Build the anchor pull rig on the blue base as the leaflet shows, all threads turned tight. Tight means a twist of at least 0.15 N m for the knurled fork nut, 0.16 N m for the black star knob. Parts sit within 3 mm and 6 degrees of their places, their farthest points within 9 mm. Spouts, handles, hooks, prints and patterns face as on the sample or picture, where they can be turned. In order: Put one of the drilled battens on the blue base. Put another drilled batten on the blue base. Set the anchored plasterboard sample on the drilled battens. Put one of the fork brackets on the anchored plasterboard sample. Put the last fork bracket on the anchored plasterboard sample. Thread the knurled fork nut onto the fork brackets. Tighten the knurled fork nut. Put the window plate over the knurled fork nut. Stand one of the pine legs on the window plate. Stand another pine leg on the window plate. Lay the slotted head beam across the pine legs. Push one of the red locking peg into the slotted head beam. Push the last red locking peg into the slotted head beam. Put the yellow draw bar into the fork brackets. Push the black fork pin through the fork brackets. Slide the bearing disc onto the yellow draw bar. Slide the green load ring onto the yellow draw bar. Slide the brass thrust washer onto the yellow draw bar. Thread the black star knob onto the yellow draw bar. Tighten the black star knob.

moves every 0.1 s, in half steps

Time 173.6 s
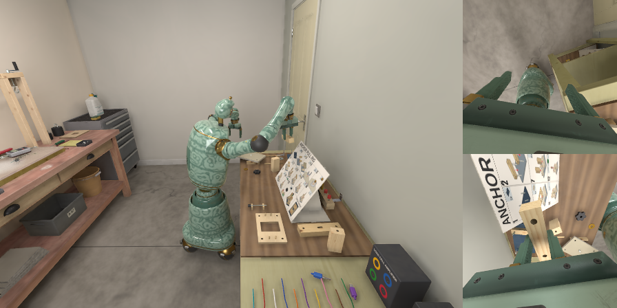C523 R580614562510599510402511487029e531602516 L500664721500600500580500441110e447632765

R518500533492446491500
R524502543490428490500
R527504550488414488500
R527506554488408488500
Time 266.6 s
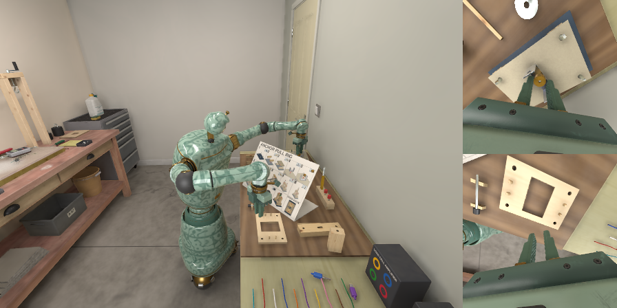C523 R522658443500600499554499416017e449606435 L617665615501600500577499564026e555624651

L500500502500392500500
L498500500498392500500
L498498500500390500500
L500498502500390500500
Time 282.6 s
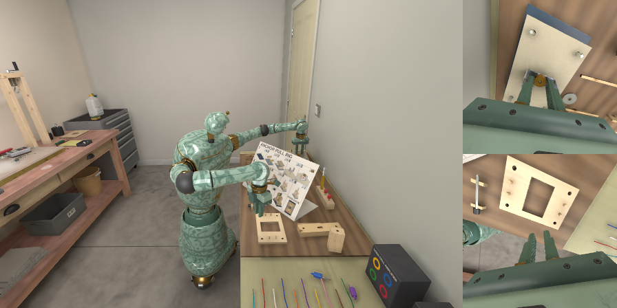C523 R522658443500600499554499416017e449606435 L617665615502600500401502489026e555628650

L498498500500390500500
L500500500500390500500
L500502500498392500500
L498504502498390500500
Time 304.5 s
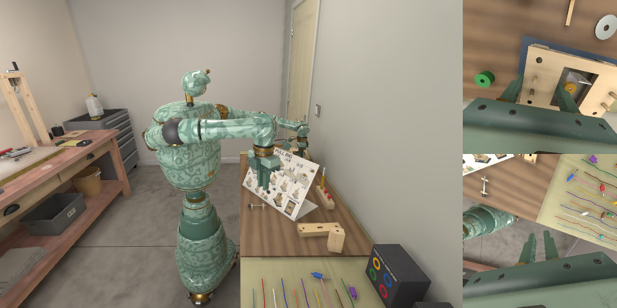C523 R521602413500600499554500416017e449551423 L615667599501600500517500599062e545595616

L500516500
L498514500
L498508500
L500502500
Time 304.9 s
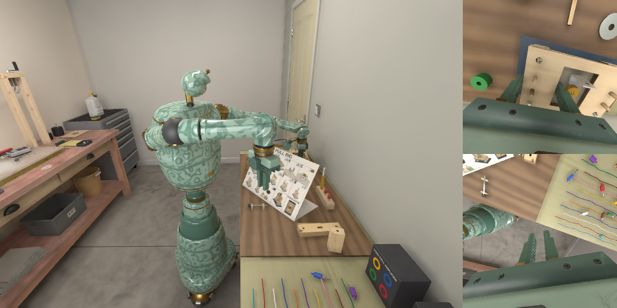C523 R521602413500600499554500416017e449551423 L615670600501600500516500599062e545596615

L500500500
hold
hold
L500500500502502500510
L500500500502500500508
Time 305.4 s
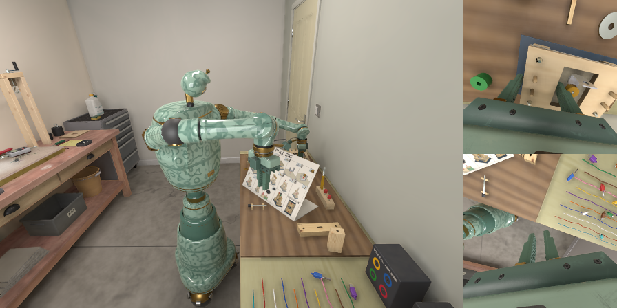C523 R521602413500600499554500416017e449551423 L615670599501600500517500599071e545597615

L498500500500500500500
hold
hold
hold
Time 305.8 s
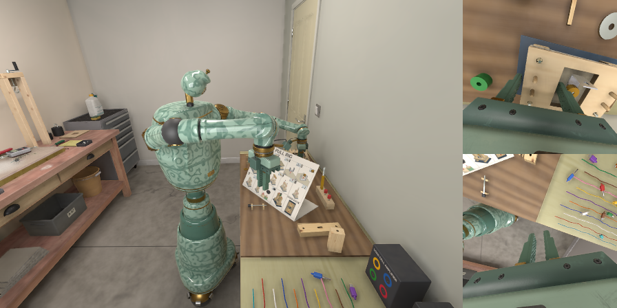C523 R521602413500600499554500416017e449551423 L615670599501600500517500599070e545597615

L500488500
L500470500
L500450500
L498436502
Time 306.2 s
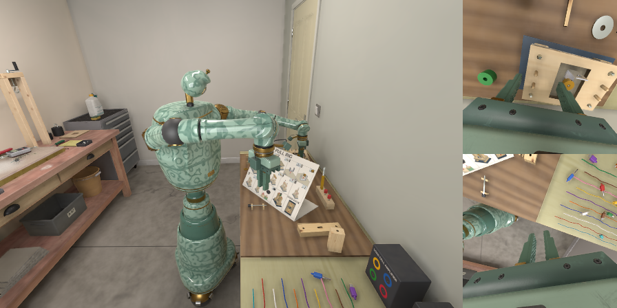C523 R521602413500600499554500416017e449551423 L615664599501600500517500599070e545594617

L476438495500492504500
L439450487497478510500
L408466479494468513500
L386478474496462518500
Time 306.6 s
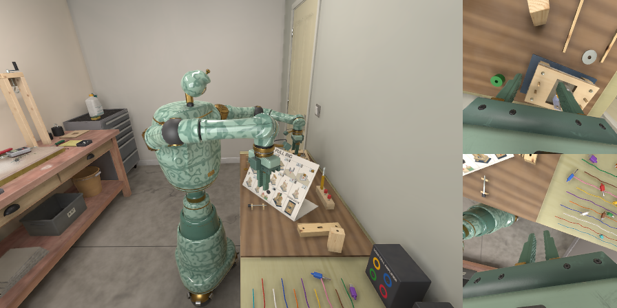C523 R521602413500600499554500416017e449551423 L603653597496600498503502600070e540588628

L379486471496458520500
L377488469498456520500
L385494472500460520500
L398504475500466520500
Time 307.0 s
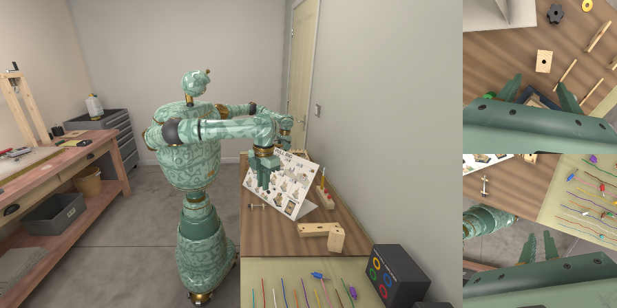C523 R521602413500600499554500416017e449551423 L577650590485599493472502596070e531583640

L428518483498474516500
L467530492
L492530497
hold
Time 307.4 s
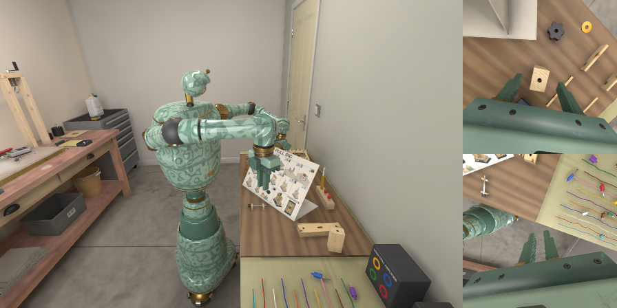C523 R521602413500600499554500416017e449551423 L568655588479597490461501592070e529583642

L498502500
hold
hold
hold
L500510500500500500482
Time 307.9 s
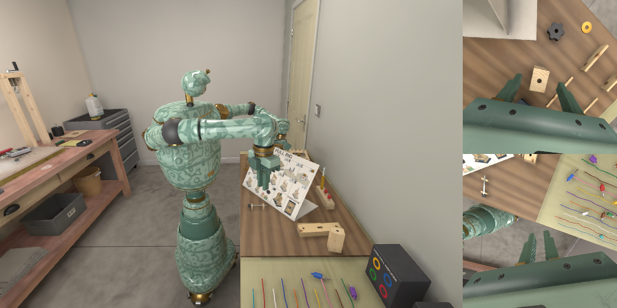C523 R521602413500600499554500416017e449551423 L568656588479597490461501592070e529583642

L498522500
L498526502
L500526502
L500530500
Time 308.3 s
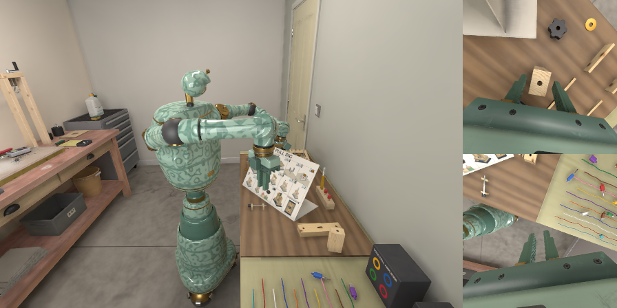C523 R521602413500600499554500416017e449551423 L568661588479597490461501592052e530585641

L500536500
L500538500
L498536502
L500536500
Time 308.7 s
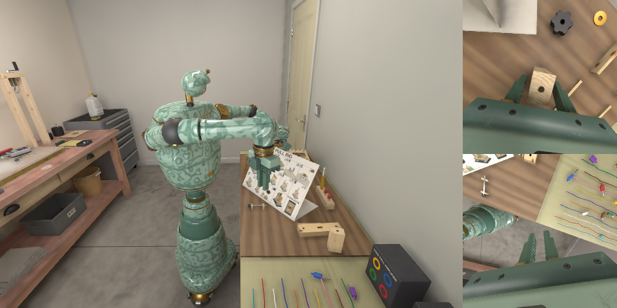C523 R521602413500600499554500416017e449551423 L568669588479597490461501592052e531588639

L498536500
L500534500
L500530500
L498516502
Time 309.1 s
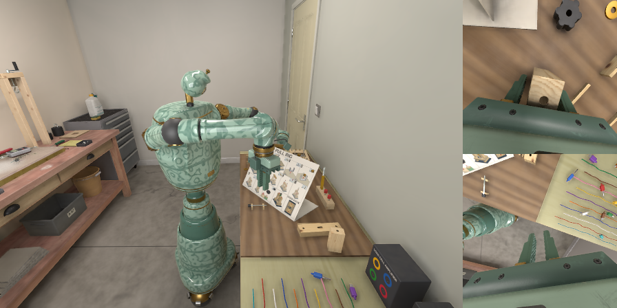C523 R521602413500600499554500416017e449551423 L568678588478597490461501592052e532591637

hold
hold
hold
L500500500500500500460
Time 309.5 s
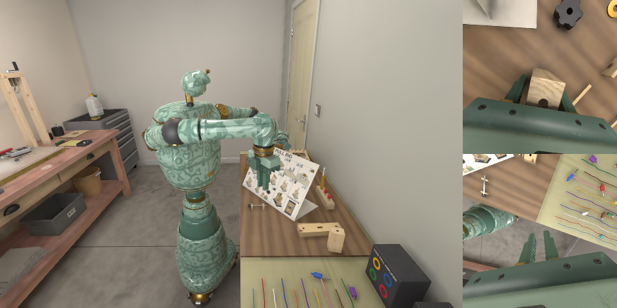C523 R521602413500600499554500416017e449551423 L568678588479597490461501592052e532591637

L500500500500500500460
L500500500500500500460
L500498500500500500490
L500498500500500500490
L498498500500500500490
hold
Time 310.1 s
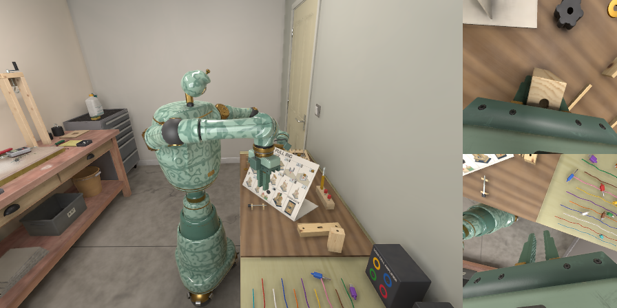C523 R521602413500600499554500416017e449551423 L568678588479597490461501592034e532592637

hold
L500500500
hold
hold
L500480500
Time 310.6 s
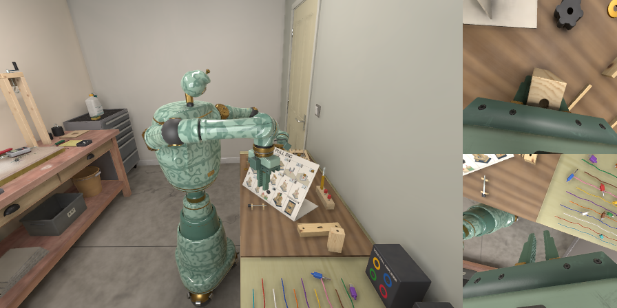C523 R521602413500600499554500416017e449551423 L568678588479597490461501592034e532592637

L502460502500496500500
L514442514504480498500
L529432526510458497500
L546432540513434494500
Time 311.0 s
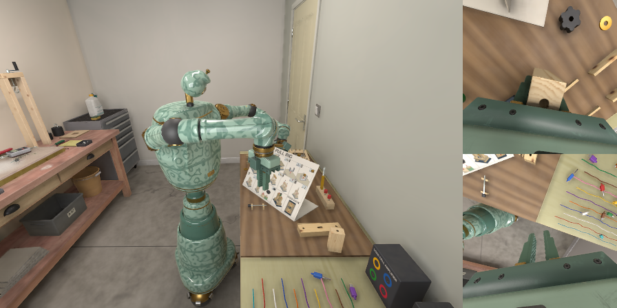C523 R521602413500600499554500416017e449551423 L573665592483598490440497580034e531586640

L558442553515418492500
L564452556513412492500
L564462556511408491500
L563468558509408491500
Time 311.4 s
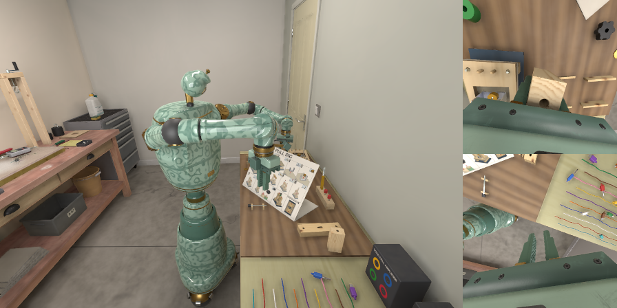C523 R521602413500600499554500416017e449551423 L587655604495600492403497523034e528582643

L566470556505408489500
L564474556503408488500
L564474556499408490500
L566476556495408489500
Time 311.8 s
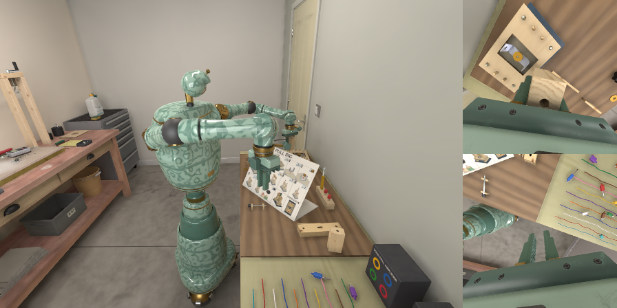C523 R521602413500600499554500416017e449551423 L601649617508599493411504454034e529582643

L566480556494408487500
L564488556492408487500
L562500556489410489500
L556516551487420488500
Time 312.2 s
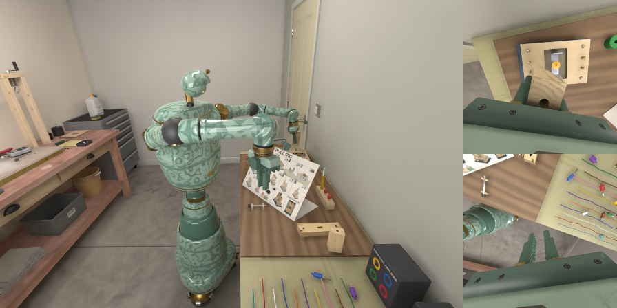C523 R521602413500600499554500416017e449551423 L615648630520598494462503408034e532584639

L547530540489436489500
L527536523493464493500
L507536507e507510489
L498522500
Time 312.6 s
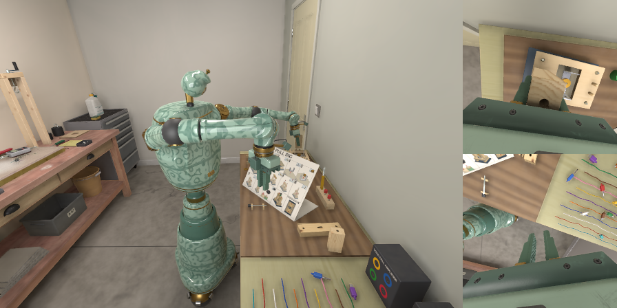C523 R521602413500600499554500416017e449551423 L620655634525597495484499401034e535589635

L498506500
L498500500502500500500
hold
L498498500500500500500
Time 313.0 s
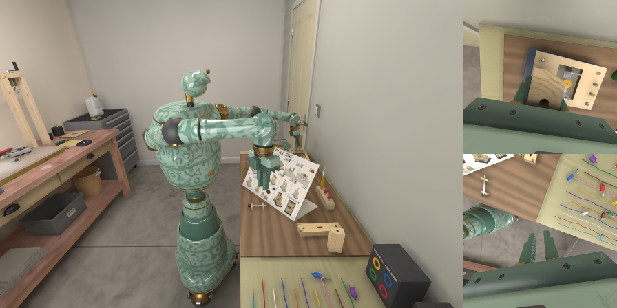C523 R521602413500600499554500416017e449551423 L620656634525597496484500401034e535589635

hold
hold
L500502500
L500506500
L500508500
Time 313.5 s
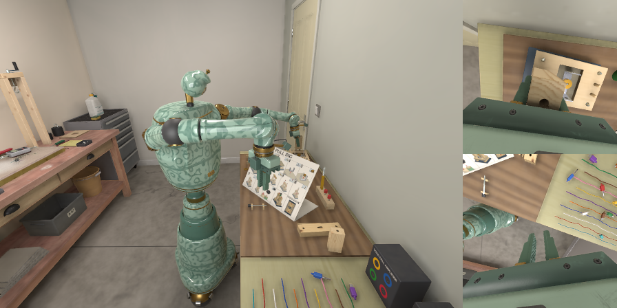C523 R521602413500600499554500416017e449551423 L620656634525597495484499401034e535589634

L500506500
L498506500
L498506500
L500506500
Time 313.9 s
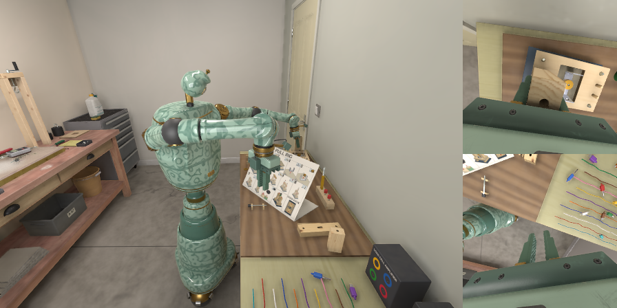C523 R521602413500600499554500416017e449551423 L620658634525597495484499401034e536590634

L500508500
L500510500
hold
hold
hold
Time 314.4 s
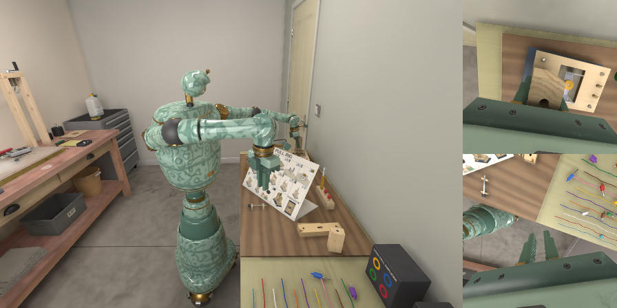C523 R521602413500600499554500416017e449551423 L620659634525597495484500401034e536590634

L500512500
L500520500
L500524500
L502528500
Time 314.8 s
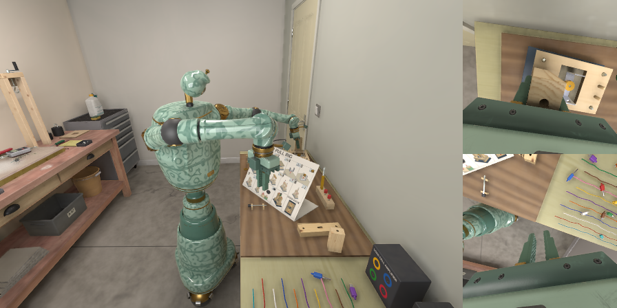C523 R521602413500600499554500416017e449551423 L621660634526597495484500401034e536591633

L502530500
L502528500
L502524500
hold
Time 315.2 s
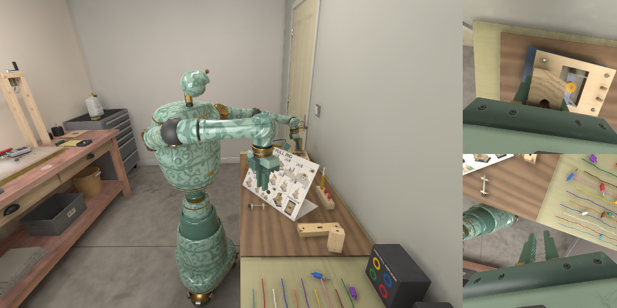C523 R521602413500600500554500416017e449551423 L621662634526597496484500401034e537592632

L500518500
L500512500
L500506500
L498502500
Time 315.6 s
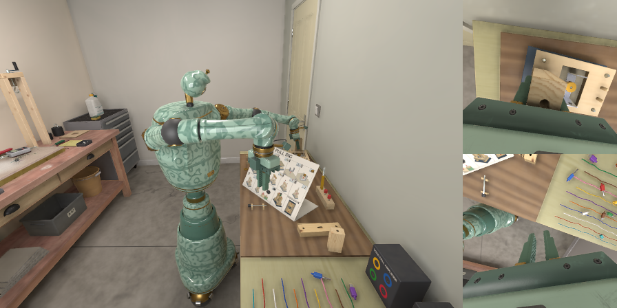C523 R521602413500600499554500416017e449551423 L621662634526597496484500401034e536592632

hold
hold
hold
L498502500500500500512
hold
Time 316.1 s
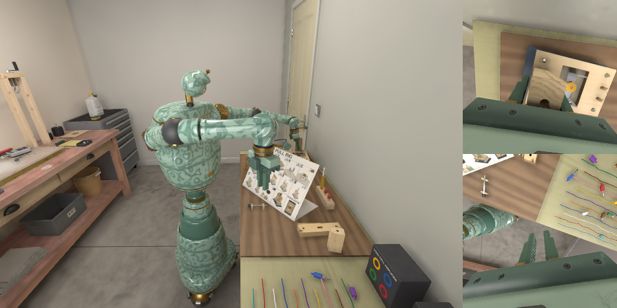C523 R521602413500600499554500416017e449551423 L621662634526597496484500401044e536592633

hold
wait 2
L500498500
L500488500
L500468500
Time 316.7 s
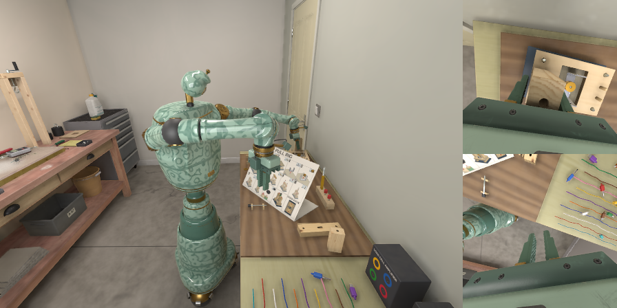C523 R521602413500600499554500416017e449551423 L621661634526597496484500401046e536591633

L500448500
L498434502
L498430500
L498428500
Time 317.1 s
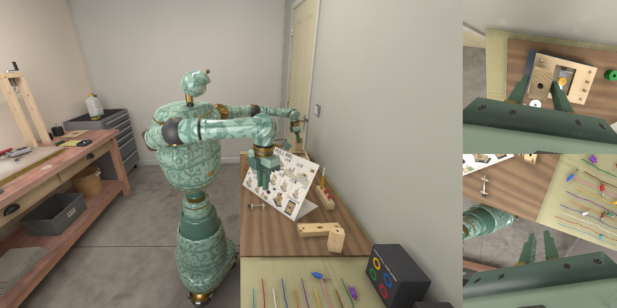C523 R521602413500600499554500416017e449551423 L621646634526597496484500401046e534586636

L489426493500504502500
L469422476502508504500
L449418459502512504500
L434416448502518504500
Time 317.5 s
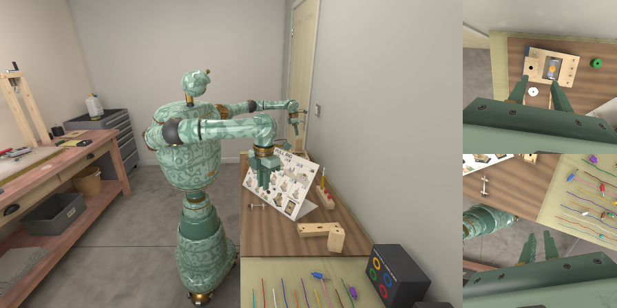C523 R521602413500600499554500416017e449551423 L612628627524597495477501403046e529579642

L430418447503518506500
L434424450503518508500
L445438457501514506500
L461456469500510504500
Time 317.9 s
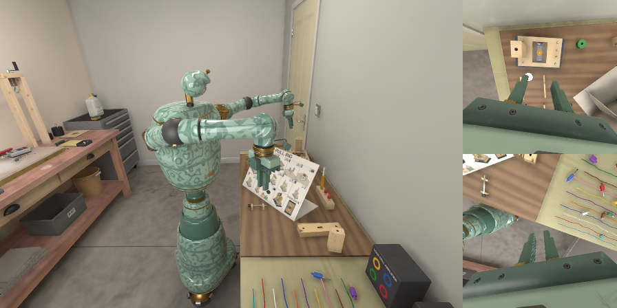C523 R521602413500600499554500416017e449551423 L599613617520598495466502406046e523574647

L478476481500506504500
L491492493
hold
L498500500
hold
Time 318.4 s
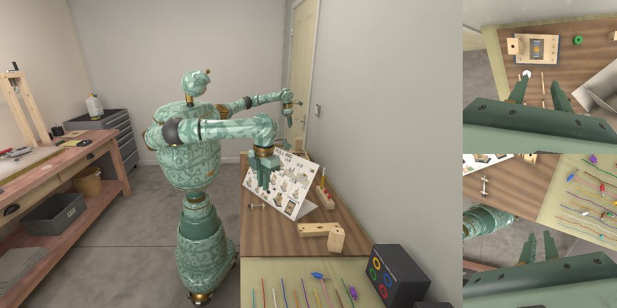C523 R521602413500600499554500416017e449551423 L597611616518598495464502407046e523574647

B501499499
B504496496
B507491493
L500498496 B511487489
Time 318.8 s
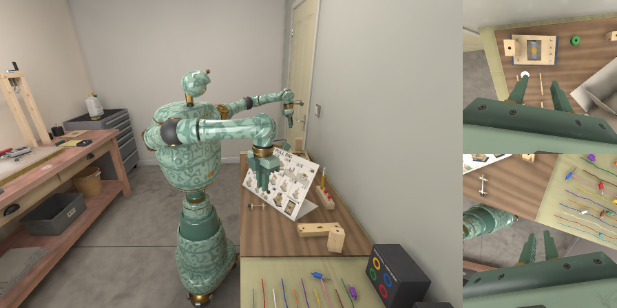C523 R520602410500600499553499415017e448551420 L599611612518598494463501407046e524574644

B515483485
B518479482
B520475480
B522473477
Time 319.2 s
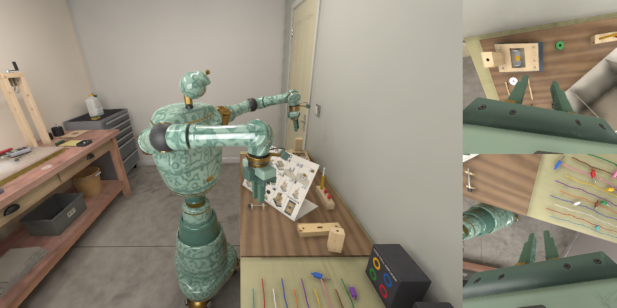C523 R514602393500600499548499412017e442551408 L603611591518598493458501409046e531574627

B524471475
B525470474
B526469474
B526469474
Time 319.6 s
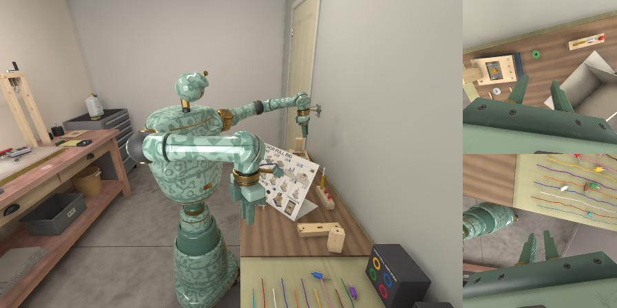C523 R505602373500600499542500409017e433551390 L608611564517598492452501412046e539574601

B525469474
B524471475
B522473477
B520476480
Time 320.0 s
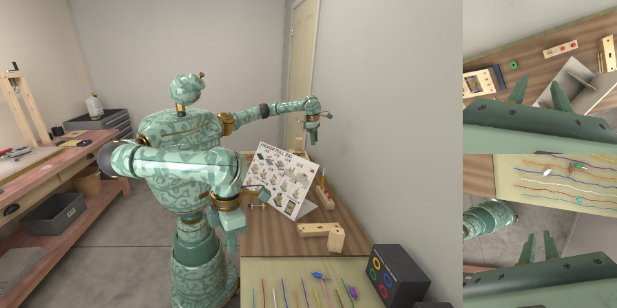C523 R492602350500600500534500406017e423551374 L610611532517598491445502416046e545574576

B518479482
B515483485
B511487489
B507492493
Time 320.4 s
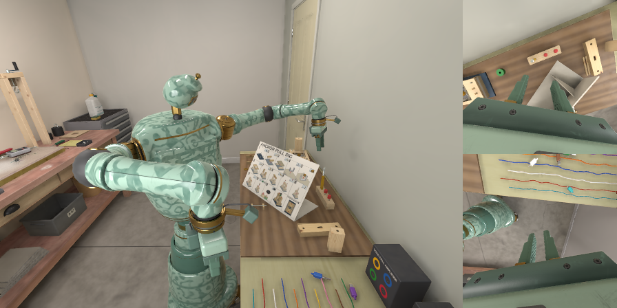C523 R484603336500600500530500404017e416551364 L610611511516598490441502419046e547574561

B503496496
hold
hold
hold
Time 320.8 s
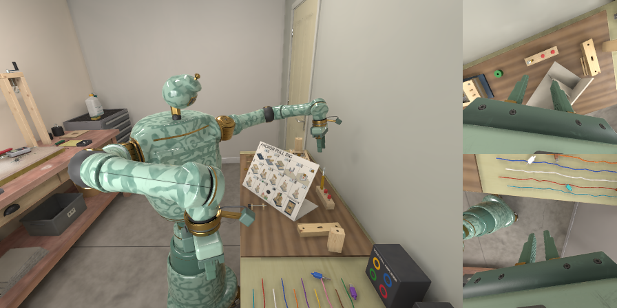C523 R482602334500600499529500404017e415551363 L610611508516598490440502420046e547574559

hold
hold
E512497
E538491
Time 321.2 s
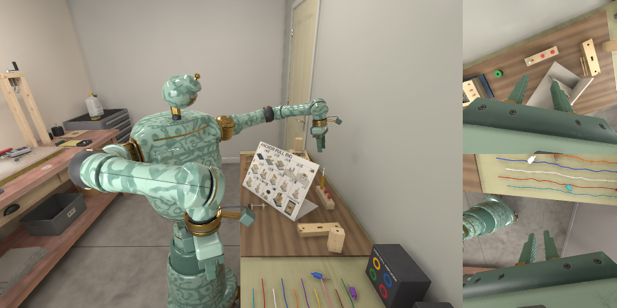C523 R482602333500600499529500404017e415551363 L610611508516598490440502420046e547574559

E571483
E600477
E615473
E613474
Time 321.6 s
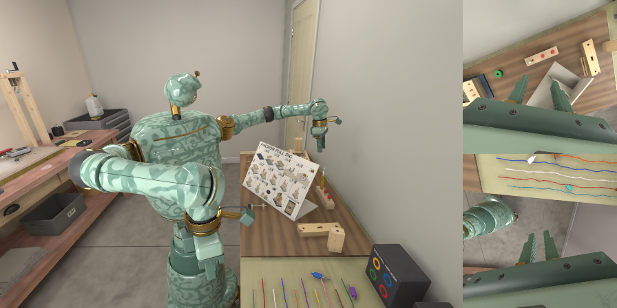C523 R482602333500600499529500404017e415551363 L610611508516598490440502420046e547574559

E593478
E559486
hold
hold
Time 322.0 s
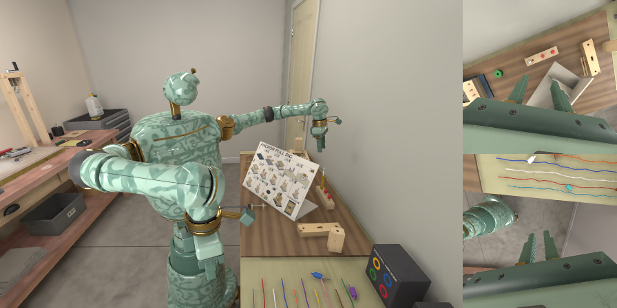C523 R482602333500600499529500404017e415551363 L610611508516598490440502420046e547574559

hold
hold
hold
hold
L502506482502516497506
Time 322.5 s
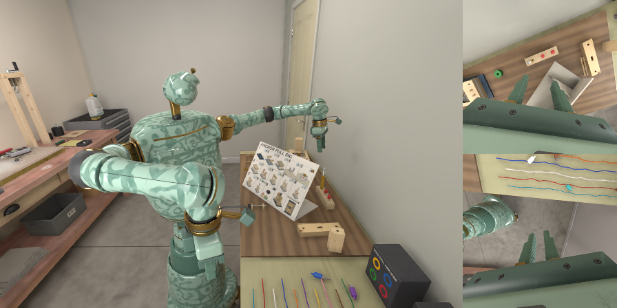C523 R482602334500600499529500404017e415551363 L610611508516598490439502421049e547574559

L506514461505534492500
L508524434509556489500
L510530414514574485500
L509534399516584482500
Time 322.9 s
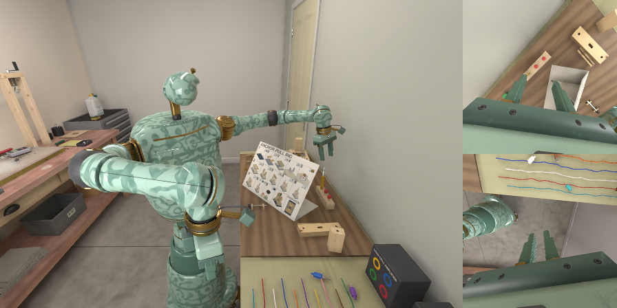C523 R482602333500600499529500404017e415551363 L613617491521597490410515458052e552578551

L506538393519590481500
L500538391522592481500
L496536391522590481500
L490536389523588479500
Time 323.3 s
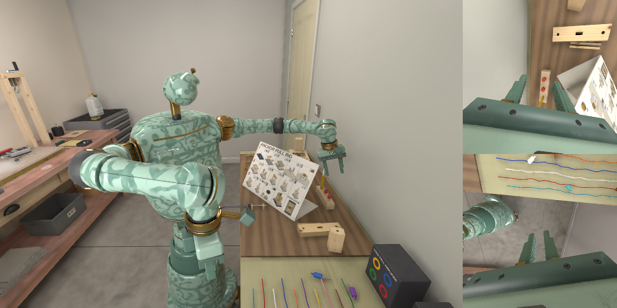C523 R482602333500600499529499404017e415551363 L612626467528595489409530528052e559585536

L484536391524588480500
L479536392526586481500
L475536394529584480500
L469536395529584480500e506504423
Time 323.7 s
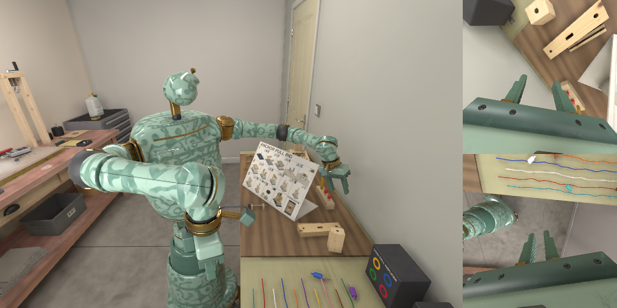C523 R482602333500600499529500404017e415551363 L608634443535593489452528583052e562589518

L464534397529584480500
L460534399532582480500
L458538402532578483500e492498415
L465550424526560486500e490502430
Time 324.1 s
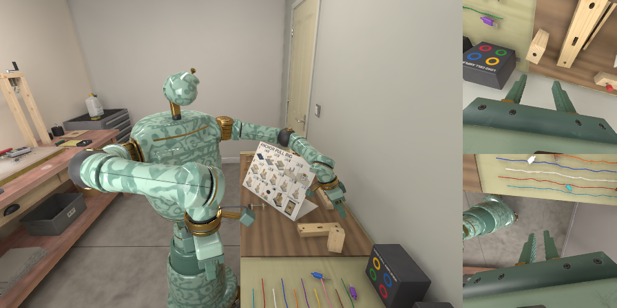C523 R482602333500600499529500404017e415551363 L599642420541590488512507599052e561589500

L475562449516540489500
L486560477508520495500
L495544497501506498500
L500524504e499504497
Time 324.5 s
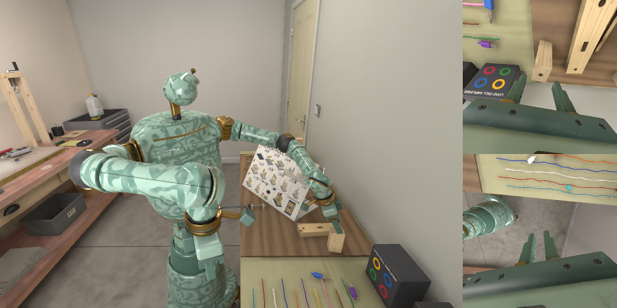C523 R482602333500600499529500404017e415551363 L597653415543589488525501597052e559593492

L499506502e500496500
hold
hold
hold
L502510501
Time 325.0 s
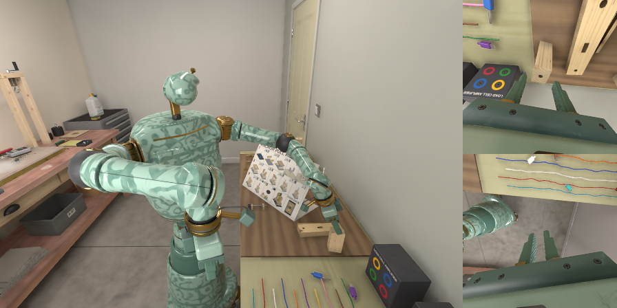C523 R482602333500600499529500404017e415551363 L597654415543589488525501597052e559593492

L500520500
L497526501
L499526502
L500530500
